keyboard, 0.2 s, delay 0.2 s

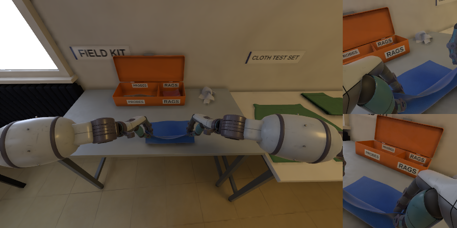R 103 543 402, -37 93 3, -22 -12 97, 0, tips 21 47 152, 29 67 154, 6 68 154. L -121 545 390, 37 93 3, -20 12 -97, 0, tips 22 -51 152, 29 -69 154, 6 -61 153. Base. Head 0 45. Camera 1447, 0 71 71, 100 0 0

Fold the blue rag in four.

R> f1 w12 k5 L> w11 k5
